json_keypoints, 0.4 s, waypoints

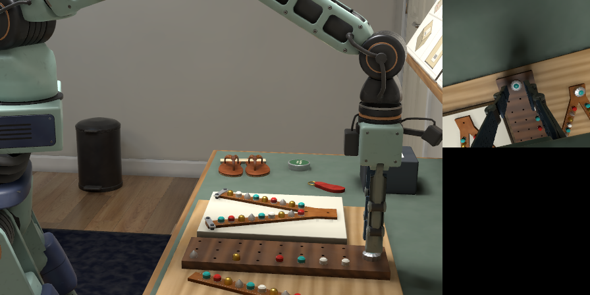R 571 -379 69, 0 -1 -100, -33 -95 1, 38. Base. Camera 119 -1340 498, 20 94 -27, 98 -21 0
{"arm": {"points": [570.3, -378.4, 188.8, 580.1, -352.0, 68.6, 561.1, -406.8, 69.0]}, "base": [0.0, 0.0, 0.000]}

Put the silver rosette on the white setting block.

{"arm": {"points": [570.6, -378.4, 168.7, 580.6, -352.1, 48.5, 561.7, -406.9, 48.9]}}
